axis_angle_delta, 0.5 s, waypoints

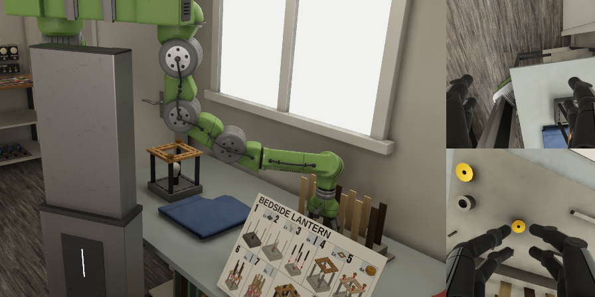R 181 -642 84, 1 0 -100, 18 98 0, 24, tips 18 -20 146, 18 20 146, -18 20 147, -18 -20 147. L 469 421 341, 0 -1 -100, 75 -66 0, 126, tips 18 74 147, 18 -74 147, -18 -74 147, -18 74 147. Base. Camera -1096 -680 826, 90 27 -34, 29 -95 4

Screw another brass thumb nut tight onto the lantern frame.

right position: -0.1 -0.2 -5.1; gripper: 2.5; index: 0.0 0.1 0.0; middle: 0.0 0.0 0.0; ring: 0.0 0.1 0.0
left position: 0.0 0.0 0.0
base: 0.0 0.0 0.0
